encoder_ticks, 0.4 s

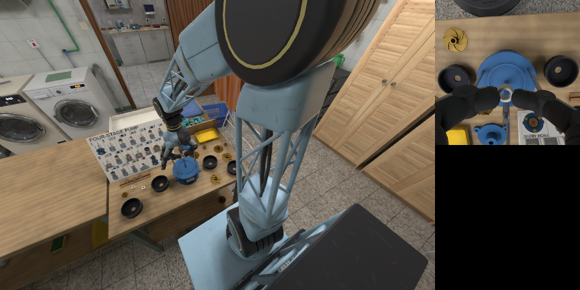R joints 9 4 20 128 0 52 -69, 482 80 1065, -6 1 -100, 18 98 0, 12, tips 0 -21 158, 30 98 175, 0 14 160, -30 98 175. Torso joints 480. Base. Camera 8 162 1631, 58 -35 -73, -51 -86 0
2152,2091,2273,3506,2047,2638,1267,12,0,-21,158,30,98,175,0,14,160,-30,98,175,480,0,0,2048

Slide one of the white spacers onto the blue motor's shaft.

2155,2130,2258,3411,2037,2692,1315,0,0,-15,155,30,95,176,0,7,156,-30,95,176,480,0,0,2048
